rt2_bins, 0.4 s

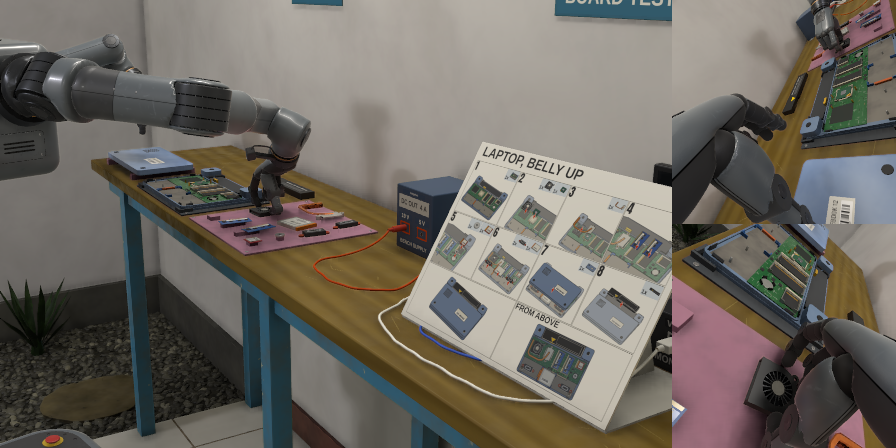R 550 -212 4, 1 0 -100, 27 96 0, 32, tips 17 13 110, 27 79 111, 6 43 75, -13 40 66. L 590 319 124, 11 -24 -97, -38 89 -26, 96, tips 17 13 122, 29 -106 123, 6 -107 125, -18 -107 121. Base. Camera -518 -1682 490, 63 73 -27, 76 -65 0

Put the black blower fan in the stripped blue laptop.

0 128 128 128 128 128 128 229 128 131 128 128 125 128 128 128 128 128 128 128 128 128 128 128 128 128 0 128 128 128 128 128 128 128 128 128 128 128 128 128 128 128
